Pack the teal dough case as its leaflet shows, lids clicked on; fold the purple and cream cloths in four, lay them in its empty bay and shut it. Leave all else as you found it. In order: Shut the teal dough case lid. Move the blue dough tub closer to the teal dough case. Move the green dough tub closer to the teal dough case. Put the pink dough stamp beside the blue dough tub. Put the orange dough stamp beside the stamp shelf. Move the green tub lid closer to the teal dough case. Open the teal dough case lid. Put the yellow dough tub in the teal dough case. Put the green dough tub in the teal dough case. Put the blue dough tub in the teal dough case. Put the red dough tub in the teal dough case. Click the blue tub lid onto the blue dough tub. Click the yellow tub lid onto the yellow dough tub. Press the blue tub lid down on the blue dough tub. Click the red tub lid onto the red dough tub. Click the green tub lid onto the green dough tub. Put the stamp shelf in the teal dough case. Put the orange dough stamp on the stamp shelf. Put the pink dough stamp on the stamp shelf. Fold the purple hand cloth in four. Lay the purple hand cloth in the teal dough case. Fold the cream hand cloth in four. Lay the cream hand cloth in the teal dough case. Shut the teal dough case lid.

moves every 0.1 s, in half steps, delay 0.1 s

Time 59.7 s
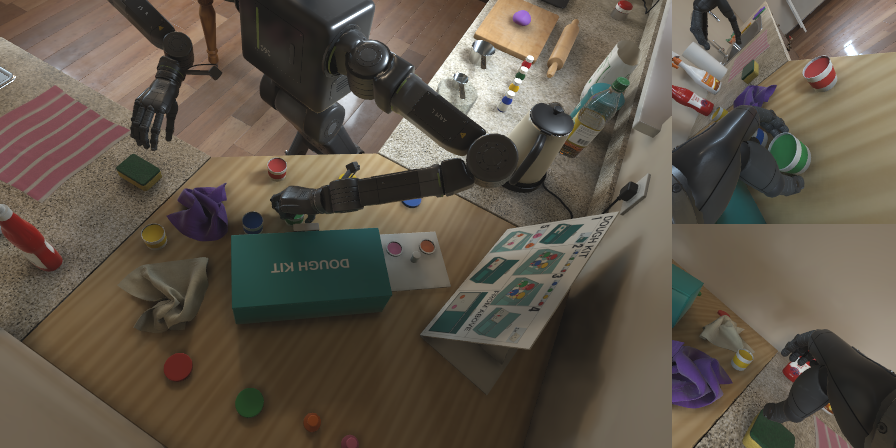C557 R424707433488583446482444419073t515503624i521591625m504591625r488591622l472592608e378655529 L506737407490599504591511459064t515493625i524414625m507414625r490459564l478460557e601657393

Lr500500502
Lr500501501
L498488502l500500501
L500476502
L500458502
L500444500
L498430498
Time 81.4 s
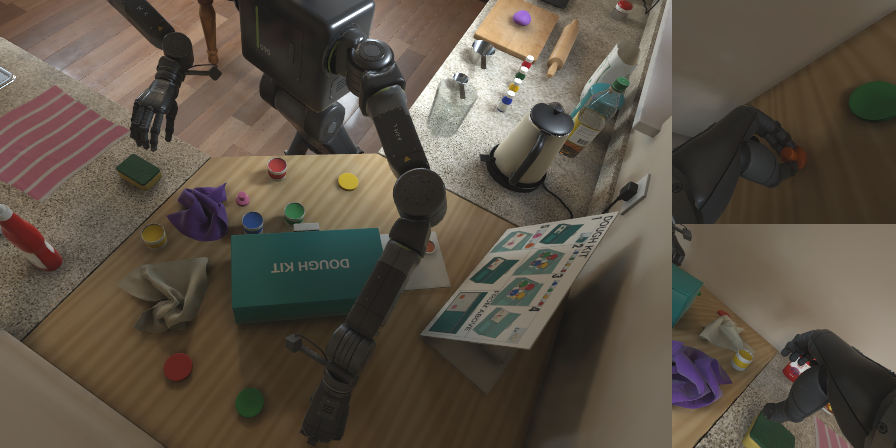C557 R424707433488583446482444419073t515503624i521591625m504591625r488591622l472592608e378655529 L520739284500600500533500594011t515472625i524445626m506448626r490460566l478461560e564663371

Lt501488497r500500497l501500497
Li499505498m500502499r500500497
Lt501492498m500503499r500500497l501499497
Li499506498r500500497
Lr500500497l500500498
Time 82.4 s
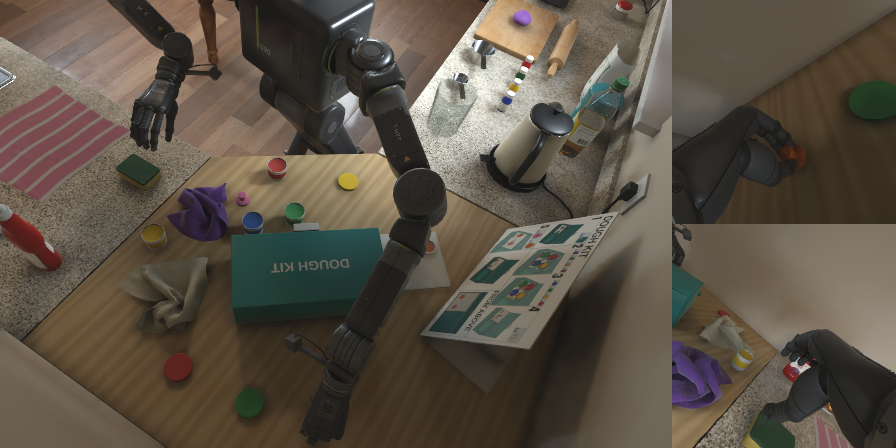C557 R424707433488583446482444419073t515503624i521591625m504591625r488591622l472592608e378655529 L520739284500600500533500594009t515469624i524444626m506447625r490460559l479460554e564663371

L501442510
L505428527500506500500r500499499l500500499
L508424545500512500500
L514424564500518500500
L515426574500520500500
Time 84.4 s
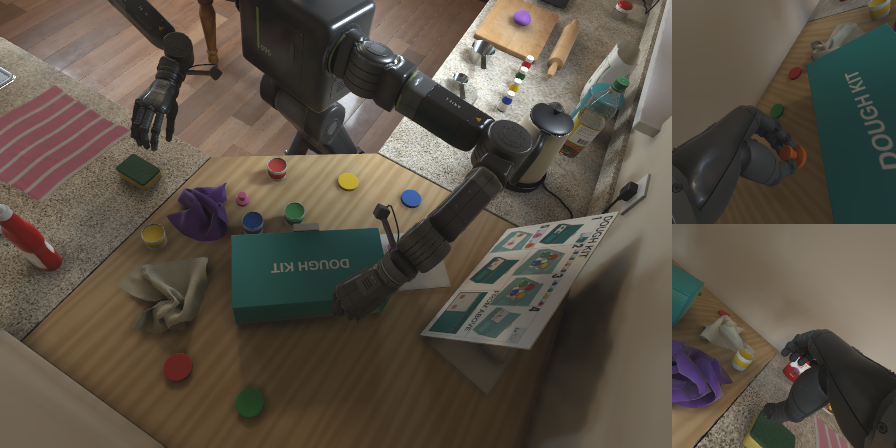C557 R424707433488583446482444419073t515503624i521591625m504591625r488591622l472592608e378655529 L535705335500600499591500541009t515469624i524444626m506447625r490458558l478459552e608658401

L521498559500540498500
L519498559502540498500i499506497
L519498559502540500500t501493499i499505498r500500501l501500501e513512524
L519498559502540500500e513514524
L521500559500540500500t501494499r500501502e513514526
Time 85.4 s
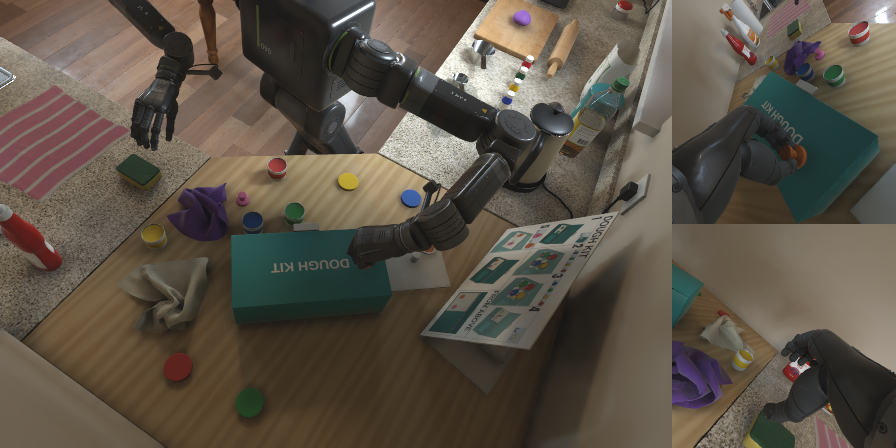C557 R424707433488583446482444419073t515503624i521591625m504591625r488591622l472592608e378655529 L545705363499600499598501479009t515469625i524443626m506447625r490459559l478459554e615662414

L528504586500540498500
L527506588500538498500t501492498i499507498
L527508590502538500500r499499499e516516552
L527508590502538500500l500500499
L527508588502540500500
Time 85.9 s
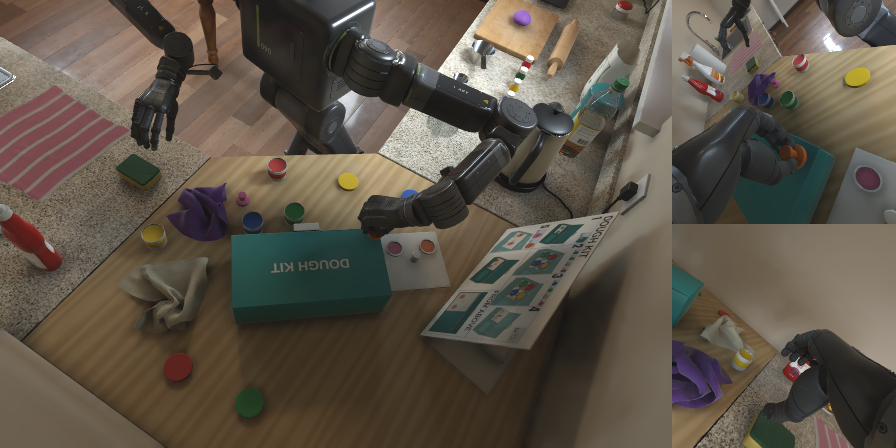C557 R424707433488583446482444419073t515503624i521591625m504591625r488591622l472592608e378655529 L552707383500600499586500449009t515469625i524444626m506447625r490458559l478459554e619664426

L527508588500540498500r500500499
L525512588502540498500
L524522582502536498500t502493498e507508553
L520536569502530500500t502492498e506496547
L514560552500520500500i498507497e507480539
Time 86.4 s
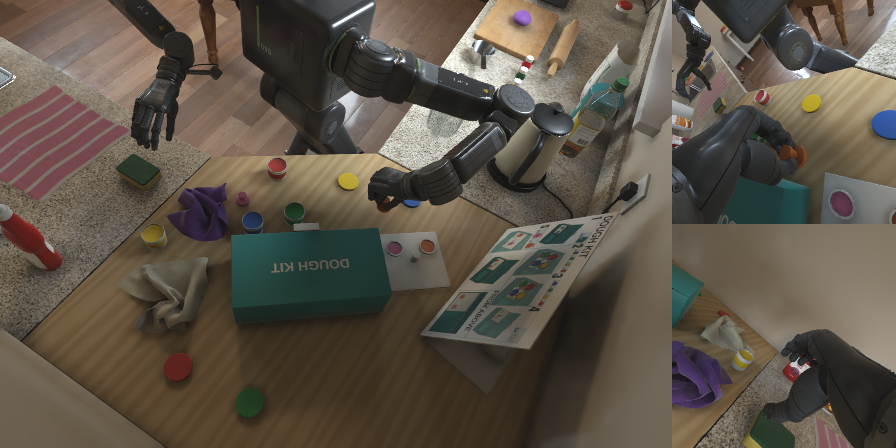C557 R424707433488583446482444419073t515503624i521591625m504591625r488591622l472592608e378655529 L559710403500600500566500425009t515469625i524444626m506447625r490458558l478459553e622666439

L509580537t501493498i498506497e506478529
L505594525i499505498e502494514
L502596516r500500501e500508504
L501576510t501492498i499506498e498510498
L499548506i498507498r500499500
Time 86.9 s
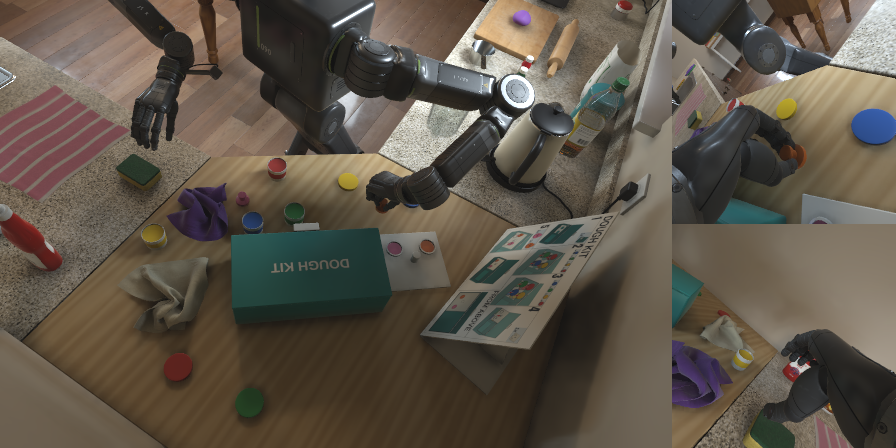C557 R424707434488583446482444419073t515503624i521591625m504591625r488591622l472592608e378655529 L562729412500600500559500419009t516469625i524444626m506447625r490458558l478459553e623664445

L498530502r500500499
L498522500t501493499i498506498
L498520500t501494499i499505498m500501500
L498514500r500500501l501500501
L496508500
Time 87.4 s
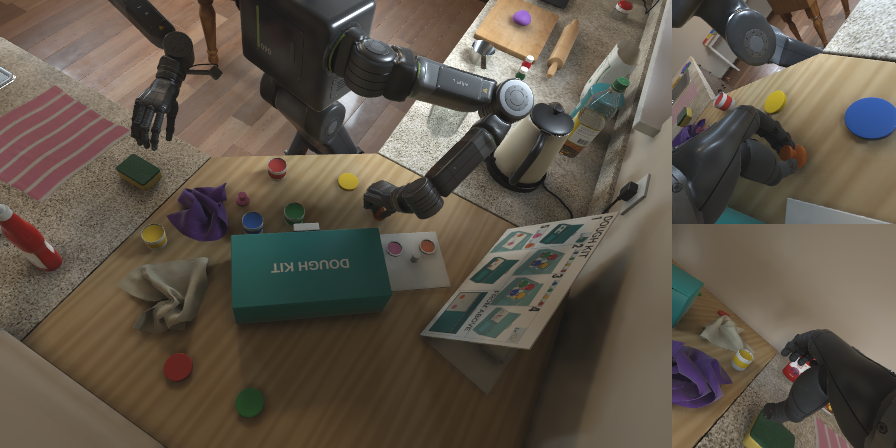C557 R424707434488583446482444419073t515503624i521591625m504591625r488591622l472592608e378655529 L562738413499600500559500419009t516469625i524444626m506447625r490458558l478459553e623665443

L496502498
hold
Lt501492498i499506498
hold
Lt500495499i499504499
Lt500499500i500501500
Lt500501500i500499500m500499500
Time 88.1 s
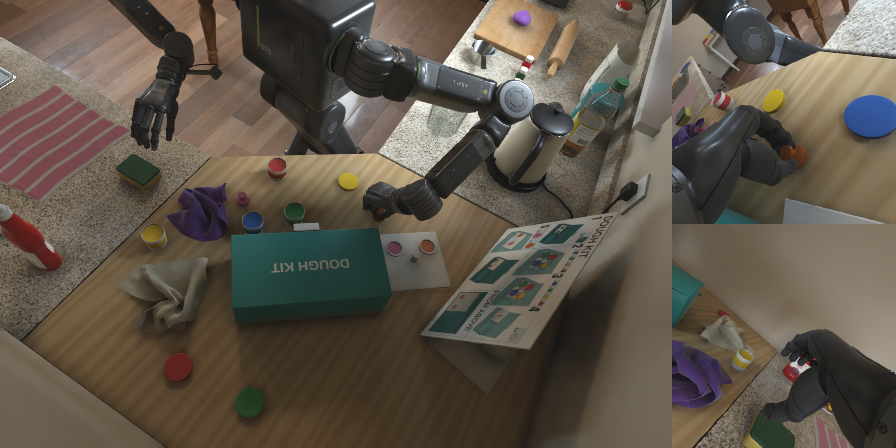C557 R424707433488583446482444419073t515503624i521591625m504591625r488591622l472592608e378655529 L562739413499600500559500419009t516470625i524444626m506447625r490458559l479459553e623665443

Lt500502500i500498500m500498500
Lt500502500i499498500m500497500
Lt500503500i499497500m500496501
Lt500506499i500492499m500488500r500500502l500500502
Lt500510499i500487499m500480499r500500503l500501504
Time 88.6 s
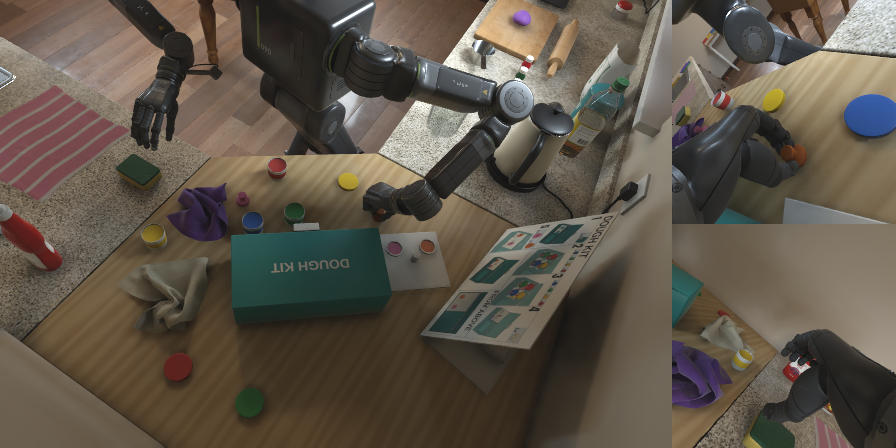C557 R424707433488583446482444419073t515503624i521591625m504591625r488591622l472592608e378655529 L562739413499600500559500419016t516473625i524440626m506444625r490458559l479459553e623665443

Lt499507500i500489500r500500503
Lt499502500m500493500l501502503
Lr500500502l501501502
Lt500498500l500500502
Lr500500502
Lr500501501
Lr500501501
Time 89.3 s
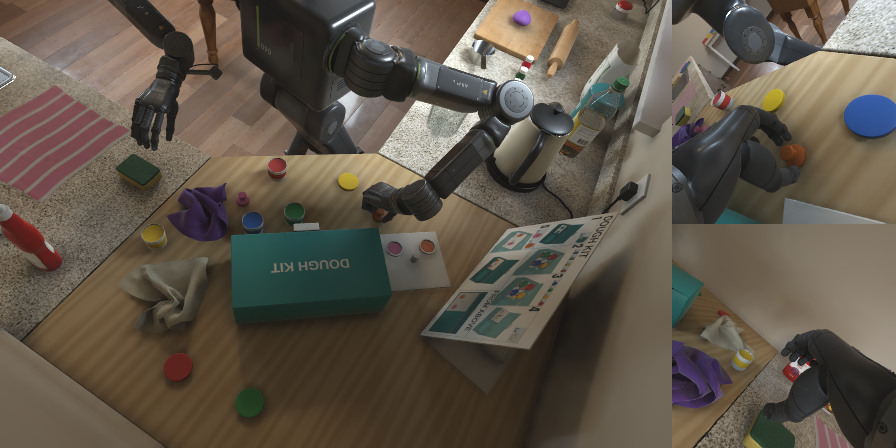C557 R424707433488583446482444419073t515503624i521591625m504591625r488591622l472592608e378655529 L562739413499600500559500419036t515479625i524428626m506427625r490458565l478461559e623665443

Lr500501501
hold
Lr500501501
hold
hold
L497500496
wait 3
L498488502
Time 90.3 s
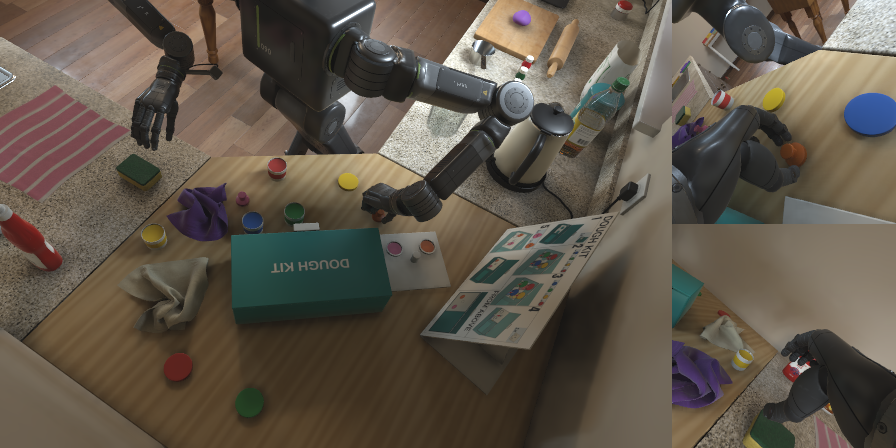C557 R424707433488583446482444419073t515503624i521591625m504591625r488591622l472592608e378655529 L562739413499600500559500419036t515479625i524428626m506427625r490460566l478461559e622666442

L498474502
L498456502e502496516
L498444502t500501500i500498500m500499500e500496516
L496434498e500494512
L497428494t500502500i500498500m500498500e500490504
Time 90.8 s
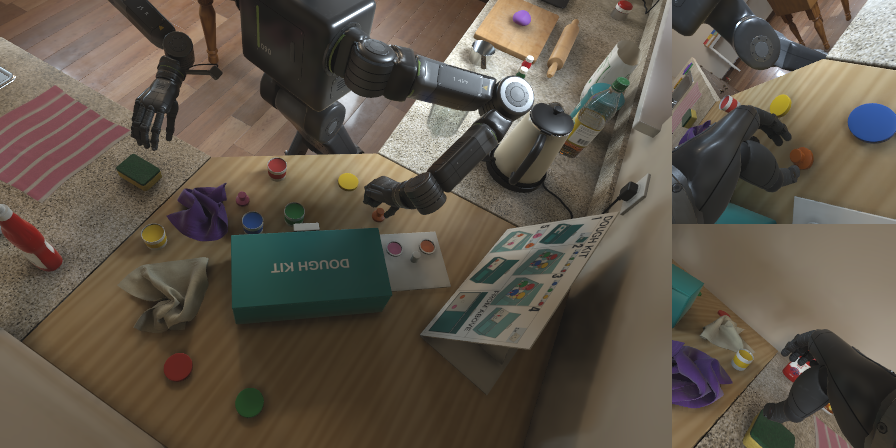C557 R424707433488583446482444419073t515503624i521591625m504591625r488591622l472592608e378655529 L562731413499600500559500419037t515479625i524427626m506427625r490460566l478461559e623665445

L495424489t500504500i500497500m500497500e500494500
L494420483t500502500i500498500m500498500
L489424474t500505500i500495500m500495500
L484434466500496500500t500502500i500498500m500498500
L474452452502484500500t500505500i500496500m500496500
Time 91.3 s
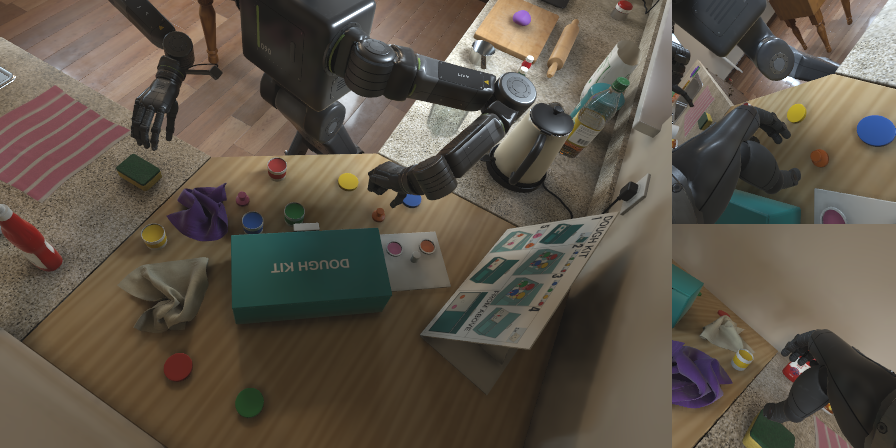C557 R424707434488583446482444419073t515503624i521591625m504591625r488591622l472592608e378655529 L561713409499600500559500419047t515484625i524422626m506422625r490460566l478461559e623663444

L467468439502472500500t500502500i500498500m500499500
L459482426500464500500t500504500i500496500m500496500e491502444
L456490420500460500500t500502500i500498500m500498500e489506444
L454494420500460500500t500504500i500496500m500496500
L454494420500460500500t500502500i500498500m500498500
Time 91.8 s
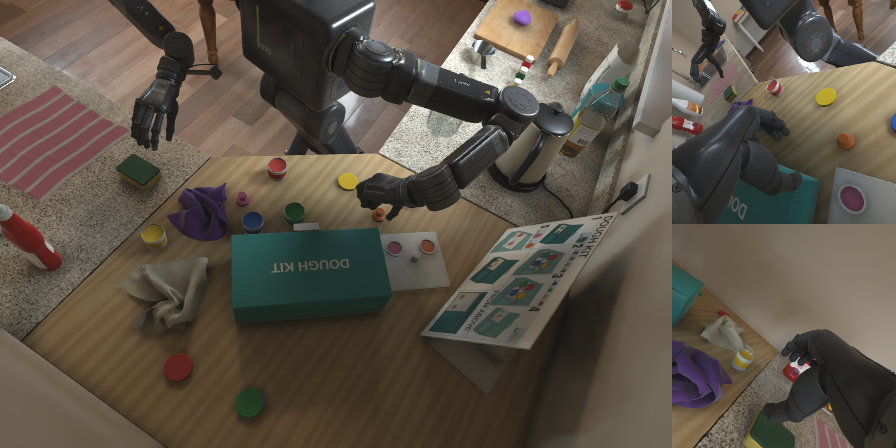C557 R425707433488583446482444419073t515503624i521591625m504591625r488591622l472592608e378655529 L553708394499600500577501436055t515488625i524418626m506418625r490460566l478461559e621662432

L454494420498462500500t500504500i500496500m500496500
L453494422498462500500i500498500
L453496422498462500500t500504500i500497500m500497500
L453496422500462500500i500497500m500497500
L453496422500462500500t500503500i500497500m500497500e476498449
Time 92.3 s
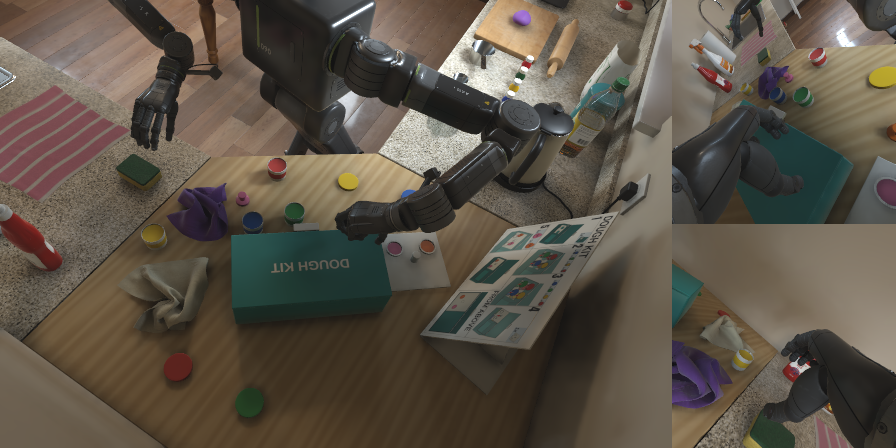C557 R424707433488583446482444419073t515503624i521591625m504591625r488591622l472592608e378655529 L543707375500600500593500463064t515493625i524414626m506413625r490460566l478461559e617660419

L451496423500462500500t500503500i500497500m500497500
L451498425498462500500
L450498429498462500500
L452500430498460500500
L450500431498460500500t500501500i500499500m500499500
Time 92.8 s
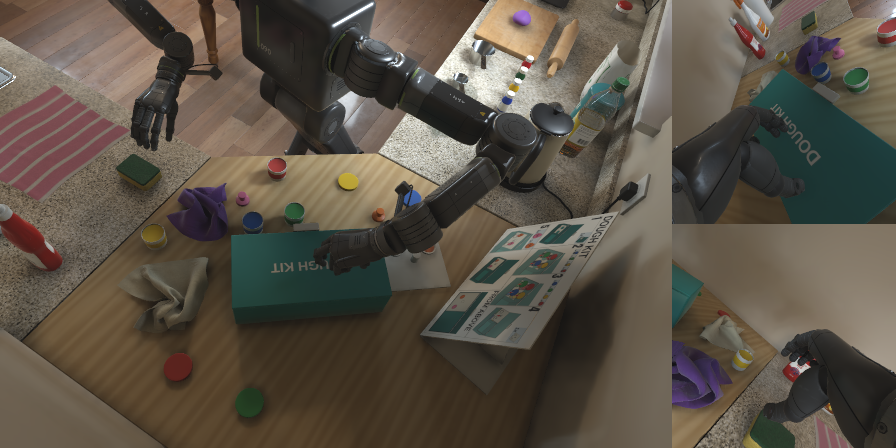C557 R424707433488583446482444419073t515503624i521591625m504591625r488591622l472592608e378655529 L532707357500600501600500494071t515496625i524410626m506410625r490460566l478461559e611658406

L450502431498460500500
L448502431498462500500t500502500i500499500m500499500
L448502431498462500500
L448502433500462500500i500499500m500499500
L448502433500462502500
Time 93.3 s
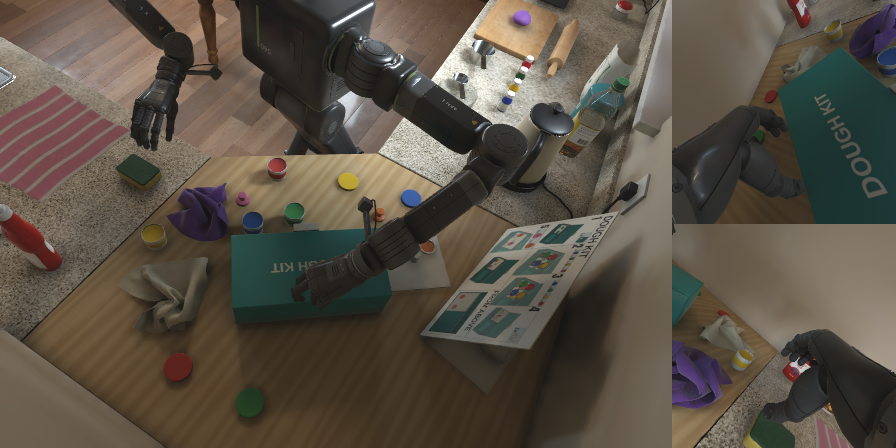C557 R424707433488583446482444419073t515503624i521591625m504591625r488591622l472592608e378655529 L520708340500600501597500525074t514498625i524409626m506409625r490460566l478461559e603655395

L446502433498462502500i500499500m500499500
L448502433498462500500
L448502433498460500500t501501500i500499500m500499500
L450502433498460500500
L450504433498462500500t500501500i500499500
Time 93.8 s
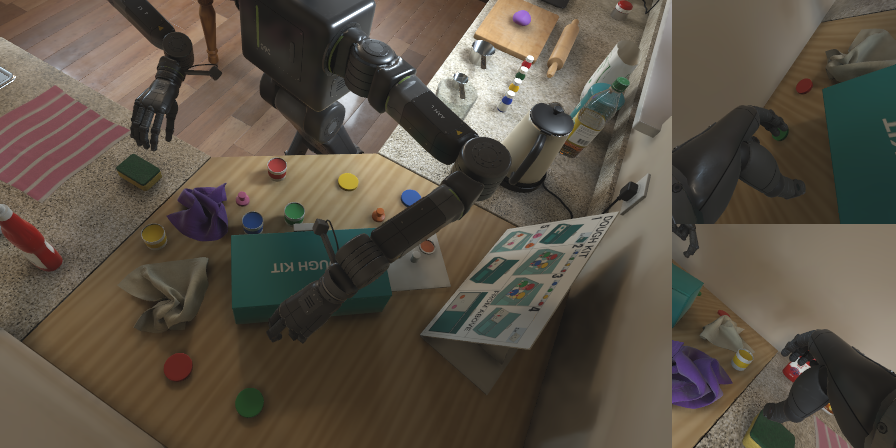C557 R424707433488583446482444419073t515503624i521591625m504591625r488591622l472592608e378655529 L508709324500600501584500554075t515498625i524408626m506408625r490460566l478461559e591654384

Re498500500 L452508436498462500500e435490460
L453514438500462500500
L455524438498464500500
L457538438498470500500
L461556441498476500500
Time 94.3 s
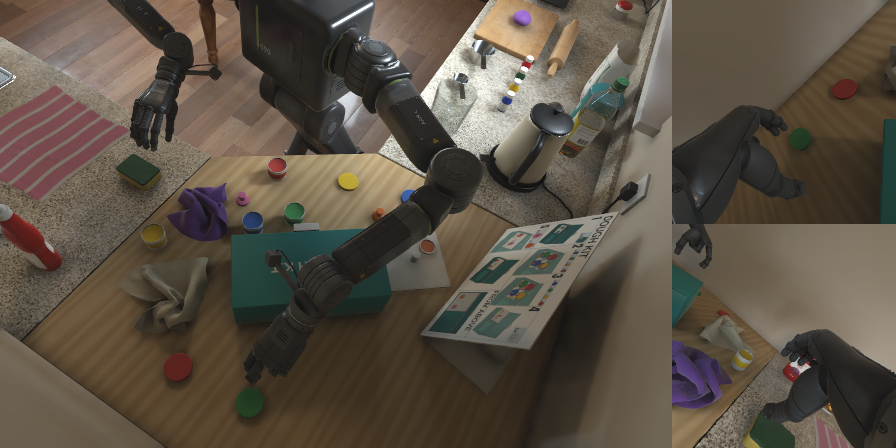C557 R424707433488583446482444419073t515503624i521591625m504591625r488591622l472592608e378655529 L497713308499600501564500577077t515499625i524407626m506408625r490460566l478461559e576653375

L465566443500480500500
L468576448500480500500
L470578452498482500500t500499500i500501500
L478574465498486500500t500497500m500502500
L488562480498492500500t500499500e452530494
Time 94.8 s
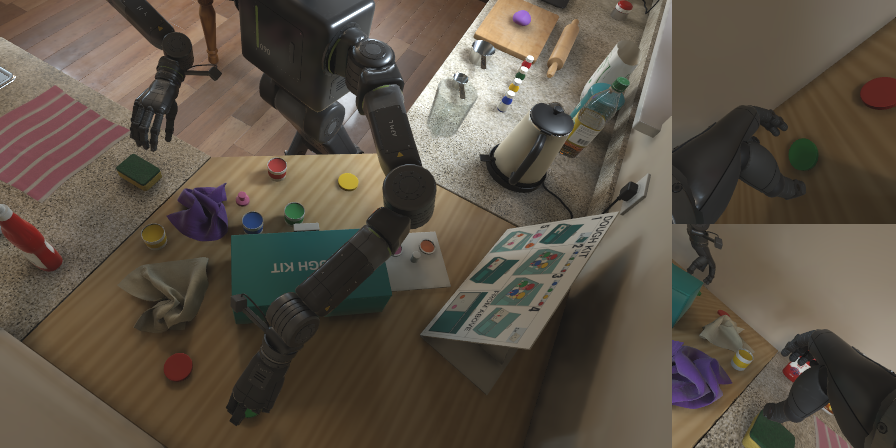C557 R424707433488583446482445419073t515503624i521591625m504591625r488591622l472592608e378655529 L488730295499600501551500586076t515499625i524408626m506408625r490460566l478461559e557659369

L497552494t500499500e470522498
L500544500t500494500i500503500m500503500r500500498l501500498
L502530502t500501500i500499500m500501500r499500500l501500500
L502520502t500496500i500502500m500502500r500500499l500500499
L500508502t500502499i500500499m500499500r500500501l500500501
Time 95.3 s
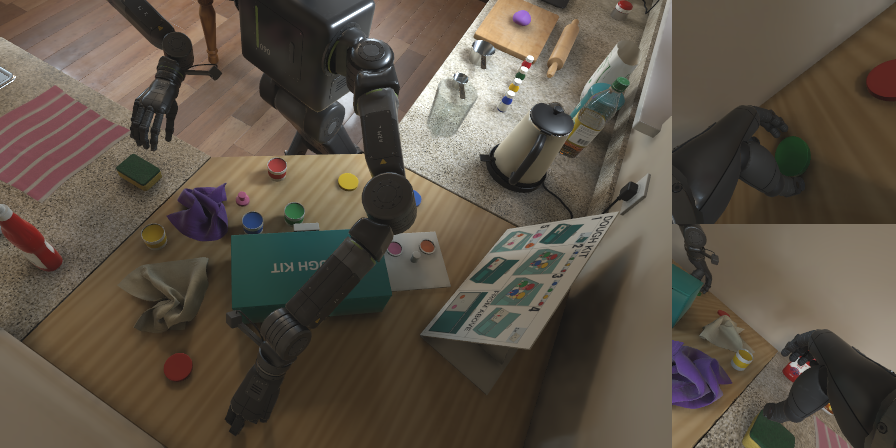C557 R424707433488583446482444419073t515503624i521591625m504591625r488591622l472592608e378655529 L488741293499600500549500587071t515496625i524409626m506411625r490460565l479461559e549665369

L500504504
Lt500502500
Lm500498500
L500500502
Li500500501m500498501
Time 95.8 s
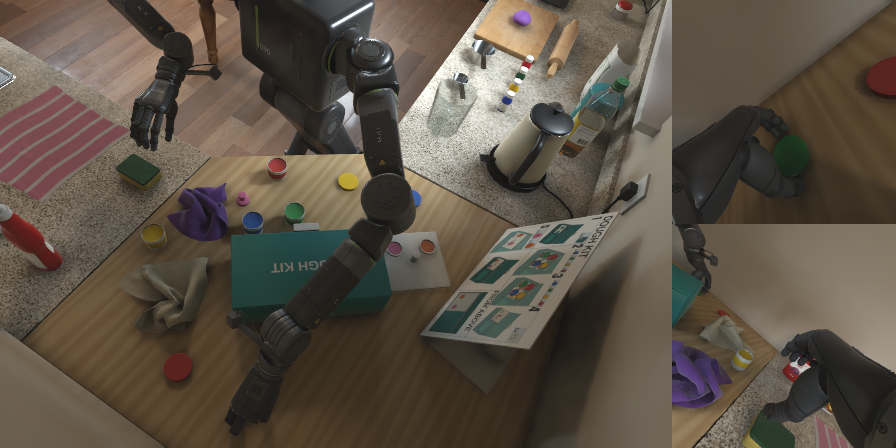C557 R424707433488583446482444419073t515503624i521591625m504591625r488591622l472592608e378655529 L488742293499600500549501587071t515496624i524410625m506410625r490460566l479461559e549666369

hold
Lt500495500i500507501m500505501
Li500504500m500505500
Li500503500
Lt500496500i500503500m500505500
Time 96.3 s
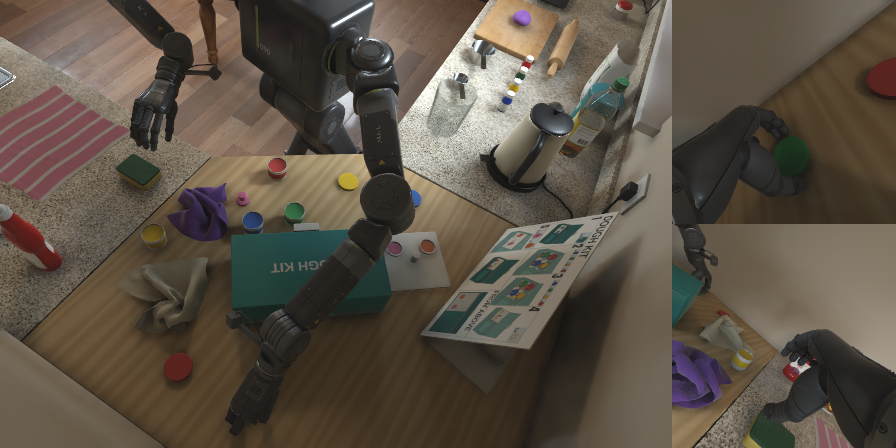C557 R424707433489583446482444419073t515503624i521591625m504591625r488591622l472592608e378655529 L487742293499600500549501587065t515494624i524414626m506413625r490460566l479461559e549666369

Lt500496500i500504500m500505500
Lt500496500m500505500
Lt500495500i500504500m500505500
Li500505500m500505500
Lt500495500m500505500
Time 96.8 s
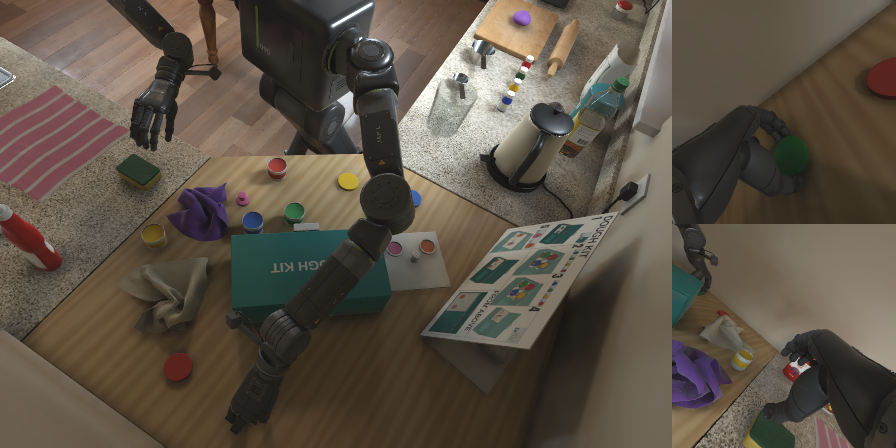C557 R424707433488583446482444419073t515503624i521591625m504591625r488591622l472592608e378655529 L487742293499600500549500587057t515490624i524418626m506420625r490460566l479461559e549666369

Lt501500500i500505500m501500500
Li500506500m500499500
Lt500499500i500501500m500501500
Lt500494500i499502500m500503500r500500499
Lt500488499i499504499m500505499r500500497l500500498
Lt500486499i499505499m500505499l501500497
Li500506499m500505499r500500497
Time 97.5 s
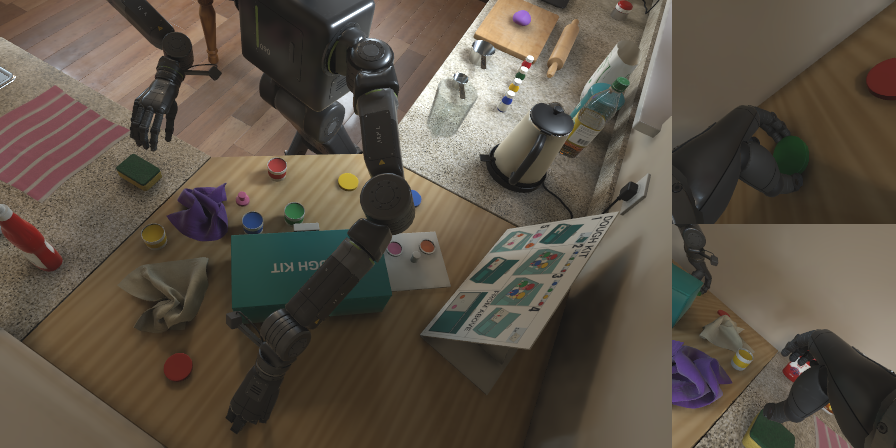C557 R424707433489583446482444419073t515503624i521591625m504591625r488591622l472592608e378655529 L487742293499600500549501587053t515489624i524421626m506422625r490460564l478461558e549666369

Li500507499m500507499r500500497l501499497
hold
Lr500500497l500500498
Lt501487499m500506499r500499497l500500498
hold
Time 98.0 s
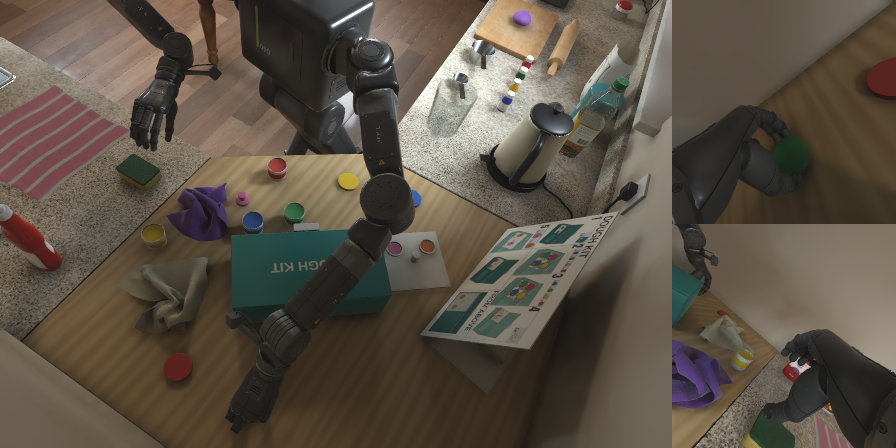C557 R424707433489583446482444419073t515503624i521591625m504591625r488591622l472592608e378655529 L487742293499600500549500587052t515489624i524422625m506422625r490460560l479460554e549666369

Lr500499498l500499498
L502492502
L501480504
L502464502r500499499l500499499
L501450506
L507440511500502500500
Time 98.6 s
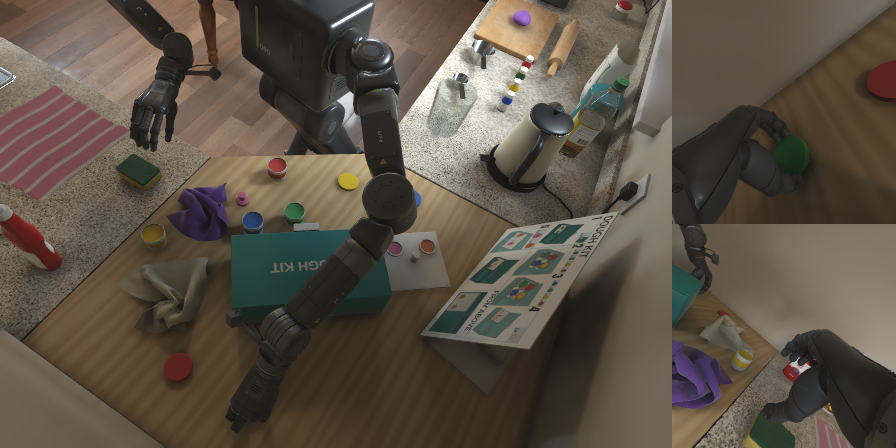C557 R424707433489583446482445419073t515503624i521591625m504591625r488591622l472592608e378655529 L487739293500600500549500587052t515489624i524422625m506422625r490459557l478459552e550664369

L509434521500506500500r499499499
L518424532500510500500
L525418543500514498500e567458512
L530416554500516498500e572460517
L531420560500518498500e572466523
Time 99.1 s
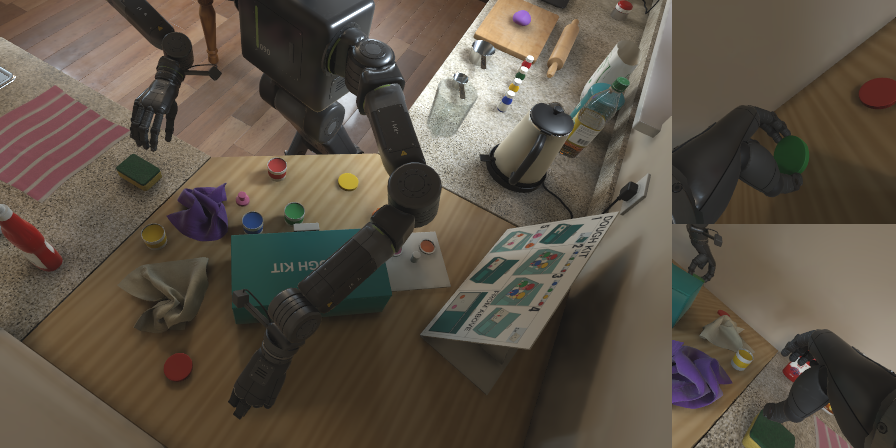C557 R424707433489583446482445419073t515503624i521591625m504591625r488591622l472592608e378655529 L491724298500600500554500584052t515489624i524422625m506422625r490458556l478458551e561657370

L530430566500522500500
L530444568502526500500
L528462568502530500500
L528472568502536500500
L528484570500538500500
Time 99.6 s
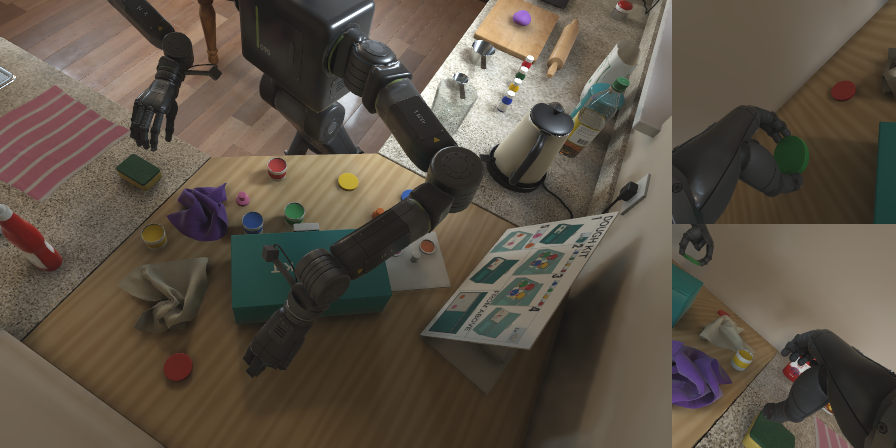C557 R424707433488583446482444419073t515503624i521591625m504591625r488591622l472592608e378655529 L498709312500600500568500573052t515489624i524422625m506422625r490458556l478458551e577652376

L527492572500538500500
L527496574500538498500
L527496576502538500500
L525498576502540500500
L527498576502540500500
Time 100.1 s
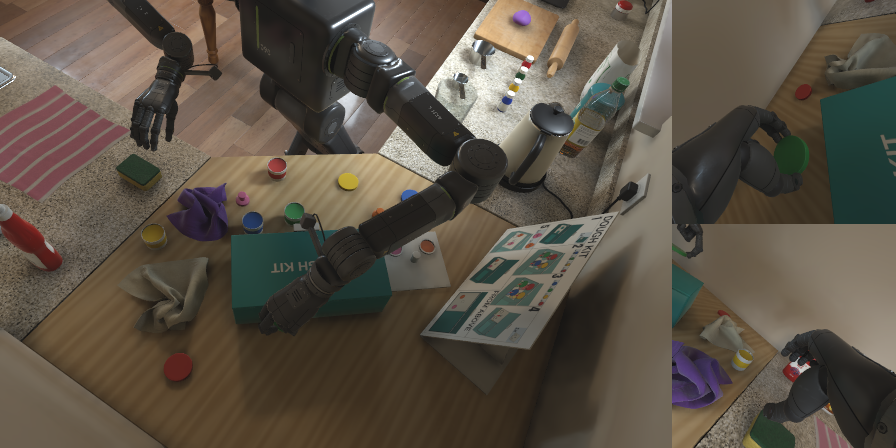C557 R424707433488583446482444419073t515503624i521591625m504591625r488591622l472592608e378655529 L504707329500600499587500549052t515489624i524422625m506422625r490458556l478458551e590654383

L525498574500538500500
L527498574500538500500
L527500576500538498500
L527498576502540498500
L525498576502540500500
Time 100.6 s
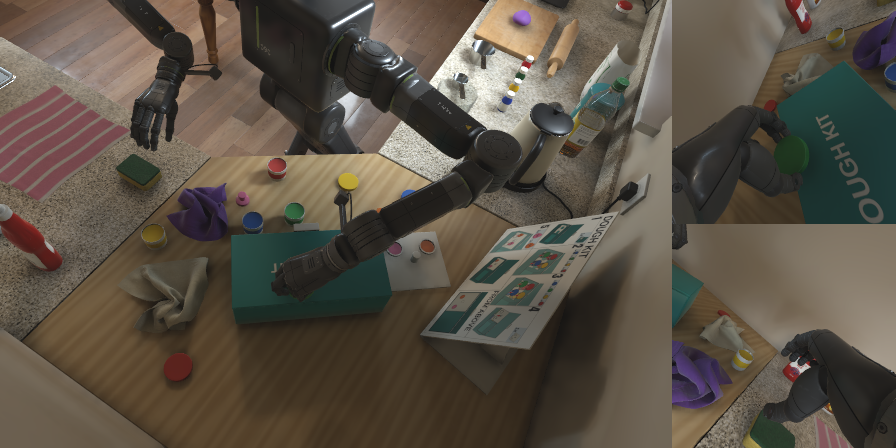C557 R424707433488583446482444419073t515503624i521591625m504591625r488591622l472592608e378655529 L511708346500600499598500519052t515489624i524422625m506422625r490458556l478458551e599655391

L523498575502538500500
L526500582500538500500
L527502588500536500500e529510540
L531502595500536500500e531514544
L530502598502536498500e531514544
